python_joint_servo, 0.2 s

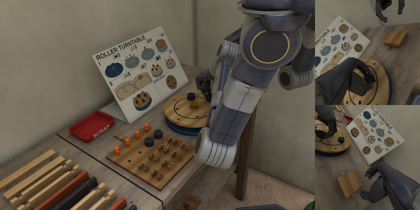R joints 35 17 -3 111 35 -106 -47, 420 -292 933, 0 0 -100, 84 54 0, 42, tips 15 18 124, 24 75 125, 6 75 125, -10 40 66, -22 39 60. L joints 24 19 -80 116 -3 -89 38, 359 -29 896, 0 1 -100, -92 38 0, 22, tips 15 -29 124, 23 -66 125, 5 -66 125, -10 -42 56, -22 -42 51. Torso joints 614. Base. Camera -106 714 1413, 61 -59 -53, -74 -67 -9
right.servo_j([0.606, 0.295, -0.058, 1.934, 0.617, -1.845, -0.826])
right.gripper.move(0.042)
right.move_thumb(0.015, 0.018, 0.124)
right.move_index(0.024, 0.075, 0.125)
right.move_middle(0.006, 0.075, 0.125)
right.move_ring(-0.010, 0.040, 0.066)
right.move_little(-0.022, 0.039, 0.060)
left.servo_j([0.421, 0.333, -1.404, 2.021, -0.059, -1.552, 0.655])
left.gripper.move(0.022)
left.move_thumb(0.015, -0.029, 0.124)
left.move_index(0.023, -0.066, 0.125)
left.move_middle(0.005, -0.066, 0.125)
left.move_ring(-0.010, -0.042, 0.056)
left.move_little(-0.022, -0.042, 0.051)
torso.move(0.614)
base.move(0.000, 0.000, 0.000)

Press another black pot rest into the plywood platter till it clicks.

right.servo_j([0.606, 0.296, -0.058, 1.933, 0.617, -1.844, -0.826])
right.move_thumb(0.014, 0.018, 0.124)
right.move_little(-0.021, 0.039, 0.060)
left.servo_j([0.439, 0.317, -1.421, 2.013, -0.069, -1.532, 0.649])
left.gripper.move(0.007)
left.move_thumb(0.019, -0.068, 0.105)
left.move_index(0.020, -0.043, 0.116)
left.move_middle(0.005, -0.044, 0.115)
